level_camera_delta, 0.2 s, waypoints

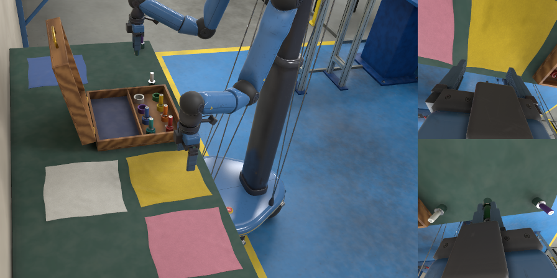R -217 1054 1884, 0 100 0, -34 0 94, 16. L 39 1031 1130, 0 100 0, -35 0 94, 94. Base. Camera 1162, 7 64 77, 99 -11 0

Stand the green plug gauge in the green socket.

R508499455500500500484 L500500500 B500500500
